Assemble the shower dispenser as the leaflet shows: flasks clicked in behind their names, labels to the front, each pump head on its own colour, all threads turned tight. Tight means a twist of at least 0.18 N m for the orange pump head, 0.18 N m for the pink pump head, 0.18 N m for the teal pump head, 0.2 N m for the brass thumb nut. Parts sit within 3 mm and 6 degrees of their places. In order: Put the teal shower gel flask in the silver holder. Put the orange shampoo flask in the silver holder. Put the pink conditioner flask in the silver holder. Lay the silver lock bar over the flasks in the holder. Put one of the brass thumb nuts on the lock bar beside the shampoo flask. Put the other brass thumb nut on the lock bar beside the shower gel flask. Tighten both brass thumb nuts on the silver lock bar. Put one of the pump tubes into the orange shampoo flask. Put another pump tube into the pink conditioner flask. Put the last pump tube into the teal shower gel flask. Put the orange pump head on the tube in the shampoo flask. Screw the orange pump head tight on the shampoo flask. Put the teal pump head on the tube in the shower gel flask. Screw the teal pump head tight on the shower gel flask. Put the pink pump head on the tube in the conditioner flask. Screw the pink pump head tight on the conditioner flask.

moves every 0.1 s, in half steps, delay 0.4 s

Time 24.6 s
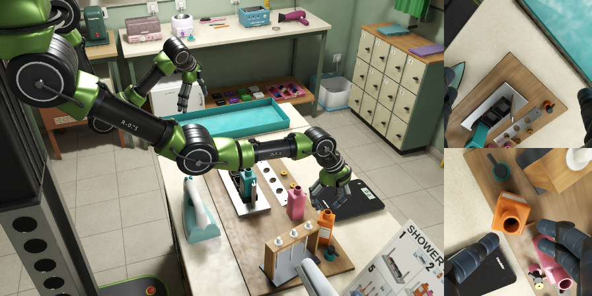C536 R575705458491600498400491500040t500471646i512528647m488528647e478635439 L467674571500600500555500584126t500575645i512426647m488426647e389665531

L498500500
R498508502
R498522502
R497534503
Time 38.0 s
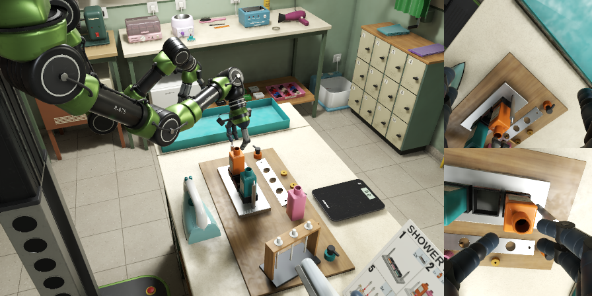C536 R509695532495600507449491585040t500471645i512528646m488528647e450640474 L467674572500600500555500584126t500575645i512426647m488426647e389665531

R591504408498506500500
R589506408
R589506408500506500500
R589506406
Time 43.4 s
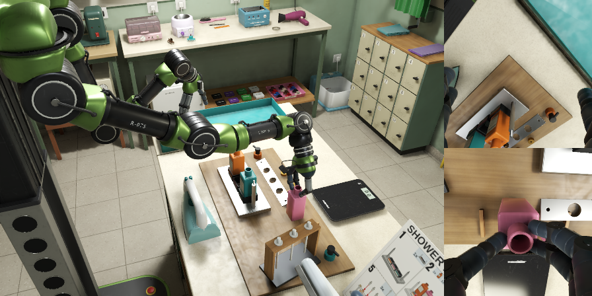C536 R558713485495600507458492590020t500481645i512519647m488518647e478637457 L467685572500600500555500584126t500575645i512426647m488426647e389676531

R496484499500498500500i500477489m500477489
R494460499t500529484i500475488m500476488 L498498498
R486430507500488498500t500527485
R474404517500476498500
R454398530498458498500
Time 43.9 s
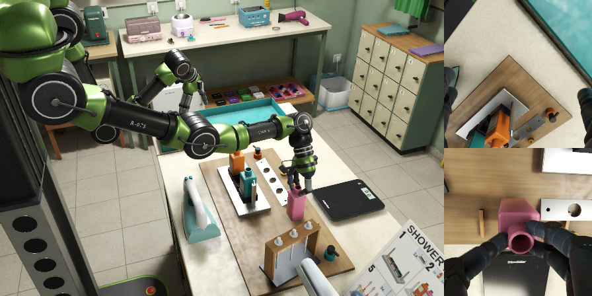C536 R558713485494600507458492590015t500484644i512517646m488515646e478637457 L467685572500600500555500584126t500575645i512426647m488426647e389676531

R439404541498444498500
R429414549498436498500
R427422551498432500500
R426426553498430500500
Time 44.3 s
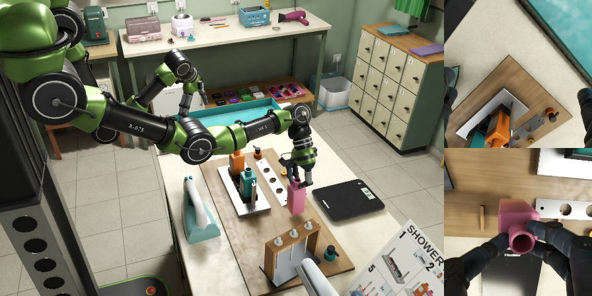C536 R556704486495600507452492588014t500485644i512517646m488515646e474642456 L467685572500600500555500584126t500575645i512426647m488426647e389676531

R426428553498428500500
R426428553498428500500
R427430551498428500500
R426430553500430502500
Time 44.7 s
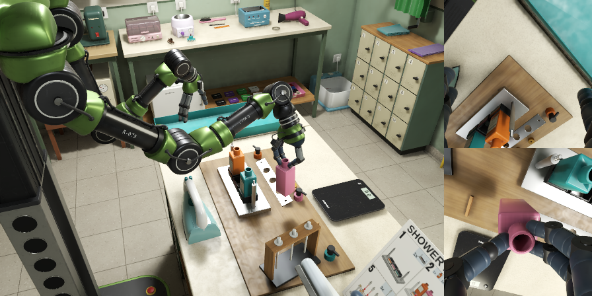C536 R546688494495600504426493566014t500485644i512517646m488515646e465651457 L467685572500600500555500584126t500575645i512426647m488426647e389676531

R424430552500430502500
R427434551500430502500
R427446551500430502500
R432476548499432504500
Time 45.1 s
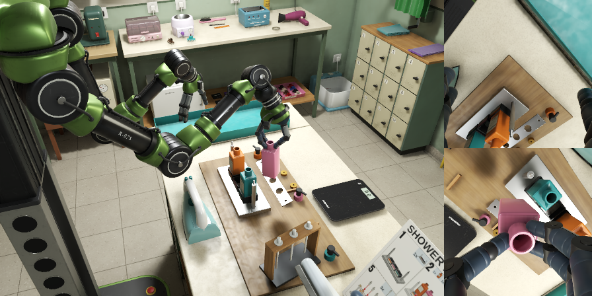C536 R534676503495600500405495530014t500485644i512517646m488515646e458655459 L467685572500600500555500584126t500575645i512426647m488426647e389676531

R437518543499438504500
R451564534499452504500t500527486i500474487
R469600520502472502500
R484618507
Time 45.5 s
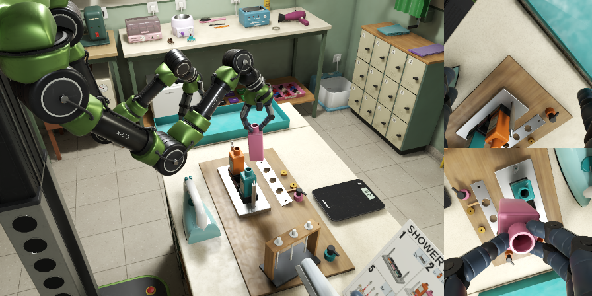C536 R521666512494600497401494489014t500485644i512517646m488515646e454655462 L467685572500600500555500584126t500575645i512426647m488426647e389676531

R494626499502496500500
R497618497
R498598498
R498568498
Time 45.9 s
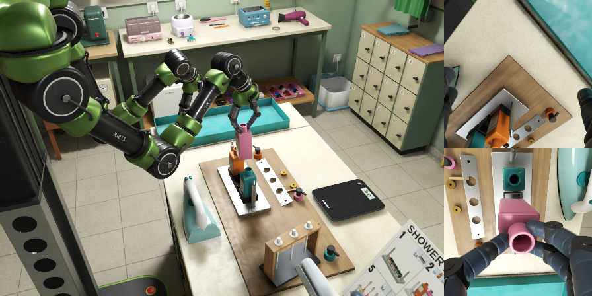C536 R513673519494600494409492460014t500485644i512517646m488515646e448659461 L467685572500600500555500584126t500575645i512426647m488426647e389676531

hold
R498512498
hold
hold
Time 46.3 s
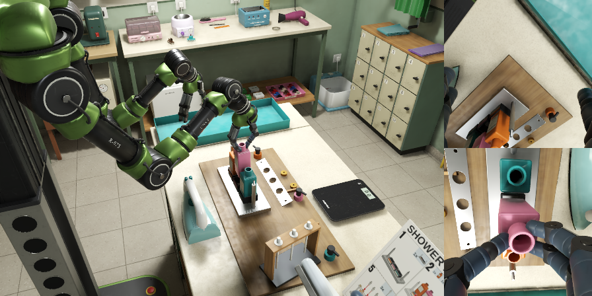C536 R512693519493600494409491458014t500485644i512517646m488515646e443664456 L467685572500600500555500584126t500575645i512426647m488426647e389676531

hold
hold
R500500500499498506500
R502502502496496509500
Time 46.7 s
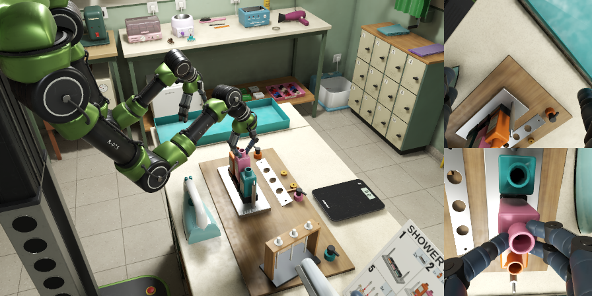C536 R512698519494600494409492458014t500485644i512517646m488515646e442665455 L467685572500600500555500584126t500575645i512426647m488426647e389676531

R502506502t500526487i500473487
R500508500
R498510498
R498512498
R498512498
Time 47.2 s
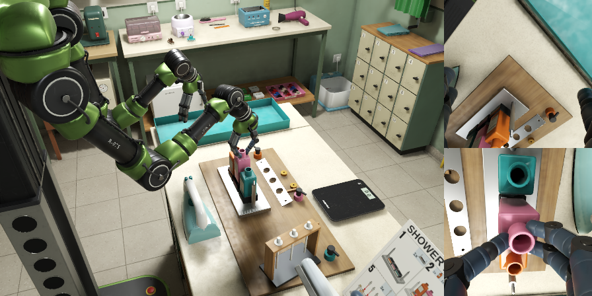C536 R513698519491599493410489457014t500485644i512517646m488515646e443664455 L467685572500600500555500584126t500575645i512426647m488426647e389676531

R498514498
R498512498
R498512498
R498512498
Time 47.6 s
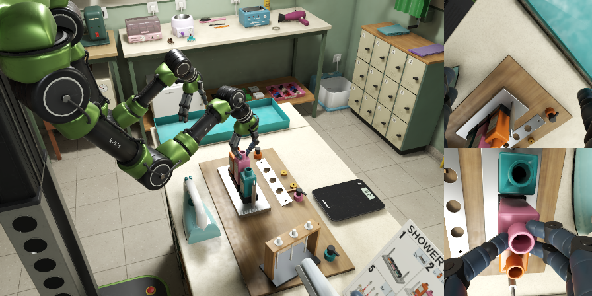C536 R513701520490599492411487457014t500485644i512517646m488515646e444663456 L467685572500600500555500584126t500575645i512426647m488426647e389676531

R498512498
R498514498
R498514498
R498514498
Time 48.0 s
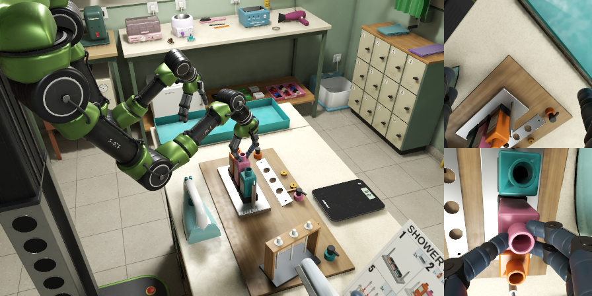C536 R513703520490599492411487457014t500485644i512517646m488515646e444664456 L467685572500600500555500584126t500575645i512426647m488426647e389676531

R498512498
R498512498
R498512498
R498512498
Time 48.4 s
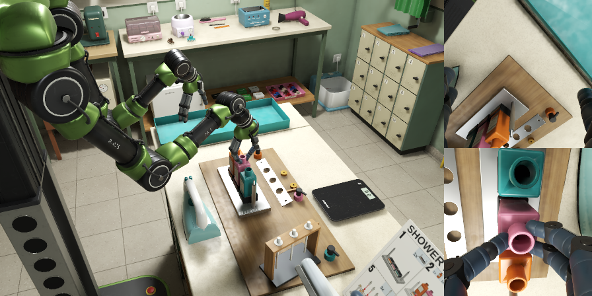C536 R513706520490599492411487457014t500485644i512517646m488515646e443664455 L467685572500600500555500584126t500575645i512426647m488426647e389676531

R497514497
R497520497
R497524497500500502500
R497528495
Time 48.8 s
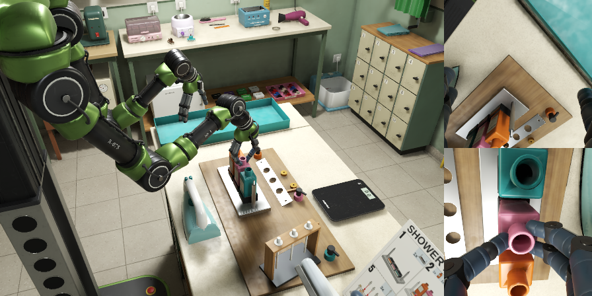C536 R513707520490599493411488457014t500485644i512517646m488515646e443664455 L467685572500600500555500584126t500575645i512426647m488426647e389676531

R497528495t500528485i500475489m500476489
R497528495
R498500498
hold
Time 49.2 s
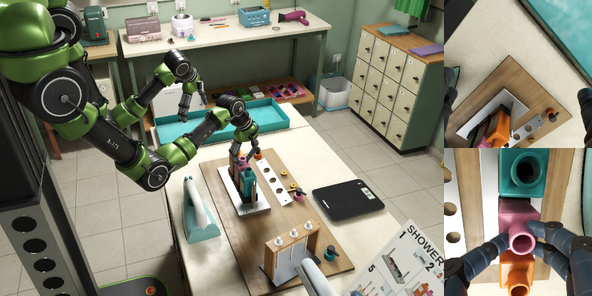C536 R513708520490599493410488457014t500485643i512517646m488515646e443664455 L467685571500600500555500584126t500575645i512426647m488426647e389676531

hold
hold
hold
R498500498500500498500
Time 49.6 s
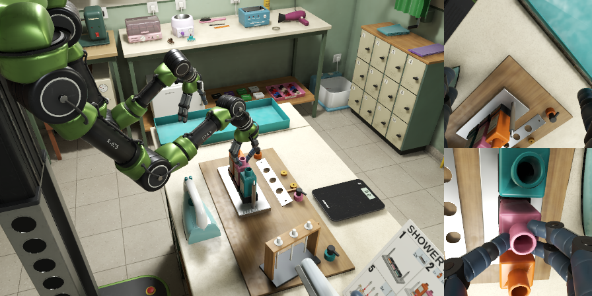C536 R513708520490599493410488457014t500486643i512518646m488516646e443664455 L467685572500600500555500584126t500575645i512426647m488426647e389676531

R498498498500500500500
hold
hold
hold
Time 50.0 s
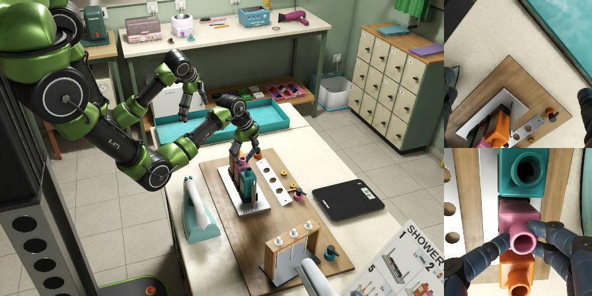C536 R513708520489599493411487457014t500486643i512518646m488516646e443664455 L467685572500600500555500584126t500575645i512426647m488426647e389676531

hold
hold
hold
hold
Rt500520491i500481493m500482493 Lt500495500i500505500m500505500
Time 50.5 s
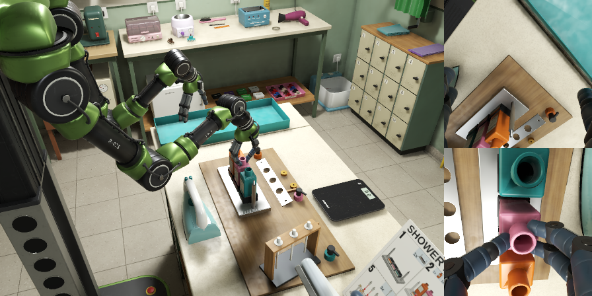C536 R513708520489599493411487457014t500486643i512518646m488516646e443664455 L467685572500600500555500584126t500575645i512426647m488426647e389676531

R497500495t500506498i500494499m500495499 Lt500488500i500512500m500512500
R497502495t500499500i500501500m500501500 Lt500488500i500512500m500512500
R497502495t500498500i500502500m500502500 Lt500489500i500511500m500511500
Rt500497500i500503500m500503500 Lt500489500i500511500m500511500
Rt500496500i500504500m500505500 Lt500489500i500511500m500511500
Rt500488501i500509499m500511499 Lt500489500i500511500m500511500
Rt500485502i500507500m500509500 Lt500489500i500511500m500511500
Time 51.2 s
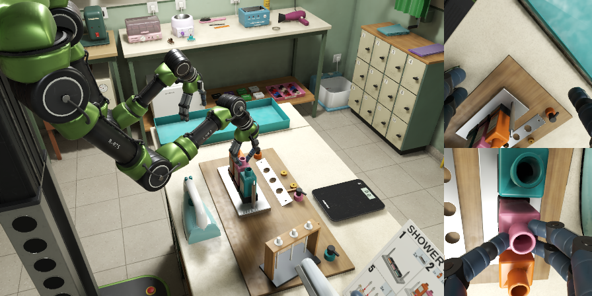C536 R513708520489599493411487457017t500484644i512519647m488517647e443664455 L467685572500600500555500584108t500563646i512438647m488438647e389676531

Rt500484503i500504500m500506500 Lt500489500i500511500m500511500
Rt500487502 Lt500499500i500501500m500501500
Rt500499501 Lt500490499i500508499m500508499
Rt500504500 Lt500496500i500504500m500504500
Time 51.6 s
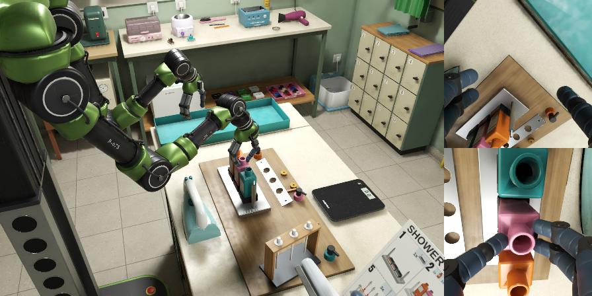C536 R513708520489599493411487457029t500479643i512526647m488525646e443664455 L467685572500600500555500584082t500550646i512451647m488451647e389676531

Lt500496500
Lt500488498i500510499m500510499
Lt500500499i500501500m500501500
Lt500502500
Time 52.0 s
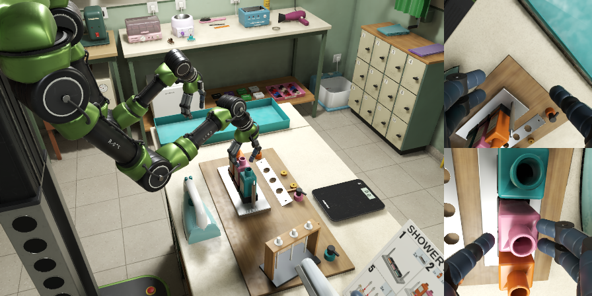C536 R513708520489599493411487457044t500467646i512528647m488528646e443664455 L467685572500600500555500584064t500541646i512459647m488459647e389676531

hold
hold
R498492498 L503496495
R498468498 L518490486500506500500
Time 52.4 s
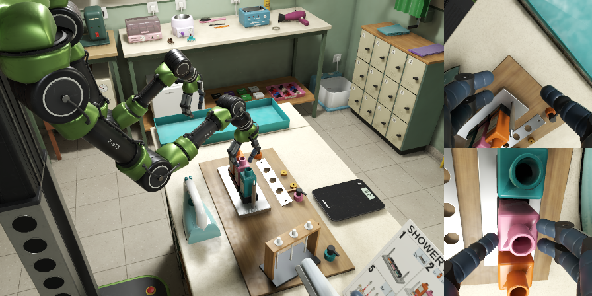C536 R513708520489599493411487457040t500470646i512528647m488528646e443664455 L467685572500600500555500584052t500535645i512465646m488465646e389676531

R497438493 L539486474500510500500
R498406481500504498500 L570500456500518500500
R496390462500510498500 L595518442500524500500
R493398431499518496500 L612532433500528500500
R490416401499526496500 L617536428500530498500
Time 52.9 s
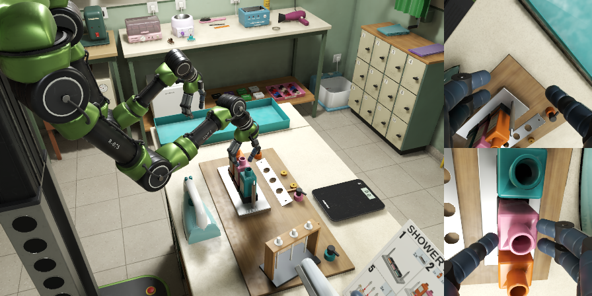C536 R513707520489599493411487457040t500471645i512528647m488528646e443664455 L468685571500600500555500583059t500539645i512463647m488463647e390676531

R489442376499532496500 L617538426500532498500
R488462364499536496500 L615538426500532498500
R488474358499538496500 L615540426498530498500
R488478358499540494500 L617540428498530498500
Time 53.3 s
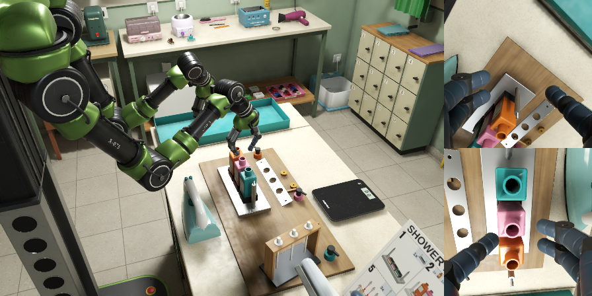C536 R513690515491599494408489462040t500471645i512528647m488528646e444664454 L482687563499600500565501576059t500539645i512463647m488463647e399674532

R488478358499540494500 L619540431498530498500
R488478358499540494500 L618540431500532498500
R488478358499538496500 L617540430500532498500
R488480358499538496500 L615544430498530498500
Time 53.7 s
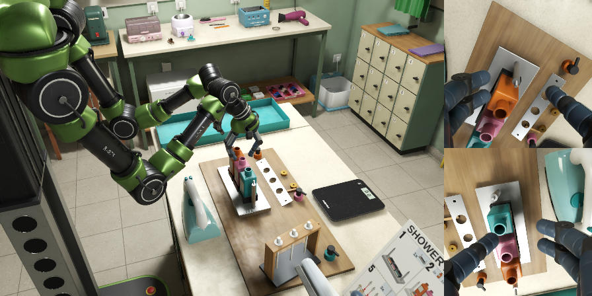C536 R511682493493600496402492480040t500471645i512528647m488528646e440669445 L502693551499600500578500563059t500539645i512463647m488463647e410671531

R488480358499540496500 L607558434498528498500
R487480360499540496500 L597576442498524498500
R487478361501540494500 L576598454498520498500
R488478366501536494500 L555610467499516496500
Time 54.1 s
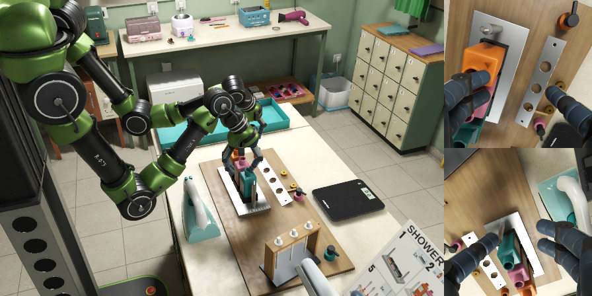C536 R509679470496600498400496503040t500471645i512528647m488528646e434672436 L523700539499600501588501548059t500539645i512463647m488463647e424665528

R490482385501532496500 L531604480
R490486411498524498500 L512586491
R492492447498516498500 L502554498
hold
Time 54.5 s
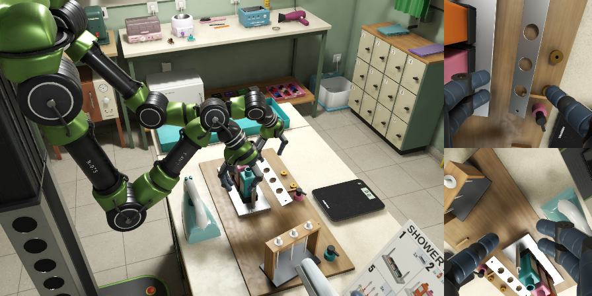C536 R508675446498600499403498525040t500471645i512528647m488528646e429674428 L540712529498600500594501534059t500539645i512462647m488462647e437656525

hold
R498498500 L496500501500500500500
hold
hold
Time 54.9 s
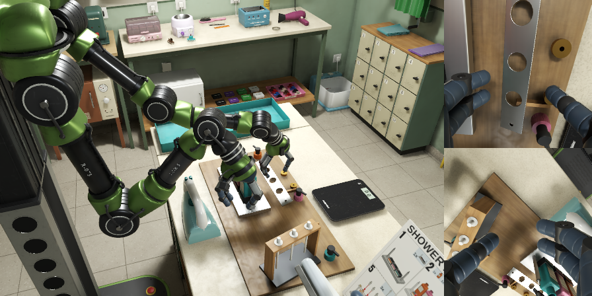C536 R506673429500600500408500540040t500471645i512528647m488528646e427675425 L544728526500600500595500530059t500539645i512462647m488462647e443651524

hold
L498498502
hold
R497498503
hold
